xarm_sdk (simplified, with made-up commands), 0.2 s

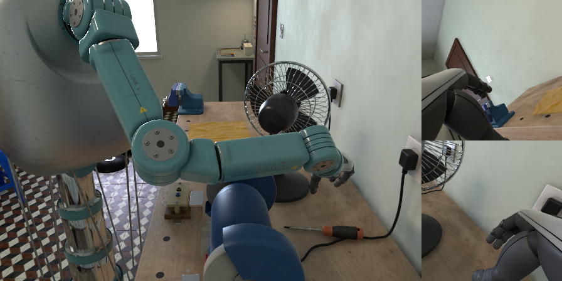R 365 -575 148, 24 34 -91, 94 -30 13, 48, tips 15 15 124, 21 78 126, 4 78 125. L 365 306 133, 71 -22 -67, -70 -10 -71, 96, tips 15 12 123, 21 -106 124, 4 -106 125. Base. Camera -306 -898 577, 63 67 -41, 72 -69 -2
right.set_servo_cartesian([365.0, -574.6, 148.5, 171.7, -22.9, 75.5])
right.set_gripper_position(425)
right.move_thumb(14.7, 15.4, 124.5)
right.move_index(21.1, 78.2, 125.6)
right.move_middle(4.1, 78.5, 125.1)
left.set_servo_cartesian([365.3, 305.7, 133.1, -133.3, -12.7, -95.3])
left.set_gripper_position(850)
left.move_thumb(15.2, 11.9, 123.1)
left.move_index(21.2, -105.6, 124.3)
left.move_middle(4.1, -106.2, 125.3)
base.move(0.0, 0.0, 0.0)

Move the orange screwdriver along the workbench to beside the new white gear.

right.set_servo_cartesian([366.7, -577.3, 144.9, 170.7, -21.7, 78.1])
right.move_thumb(14.7, 15.7, 124.7)
right.move_index(21.0, 78.5, 125.7)
right.move_middle(4.2, 78.6, 125.0)
left.set_servo_cartesian([365.3, 305.7, 132.6, -133.3, -12.7, -95.3])
base.move(0.0, 0.1, 0.0)
